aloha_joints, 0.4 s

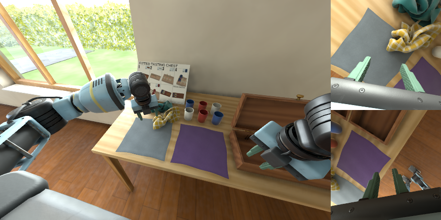R joints 116 52 -76 134 87 -99 -54, 405 -202 222, 24 -1 -97, -69 -71 -16, 30. L joints 103 40 -74 99 70 -92 -94, 569 207 149, 25 1 -97, 48 -87 11, 70. Torso joints 420. Base. Head 14 40. Camera 189 21 537, 74 19 -64, 25 -97 0
[1.798, 0.698, -1.287, 1.736, 1.213, -1.613, -1.648, 0.63, 2.021, 0.901, -1.318, 2.331, 1.515, -1.730, -0.946, 0.27, 0.420, 0.000, 0.000, 0.000, 0.252, 0.700]

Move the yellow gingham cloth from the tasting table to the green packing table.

[1.794, 0.645, -1.302, 1.631, 1.195, -1.584, -1.733, 0.63, 2.021, 0.902, -1.318, 2.332, 1.515, -1.729, -0.946, 0.27, 0.420, 0.000, 0.000, 0.000, 0.252, 0.700]
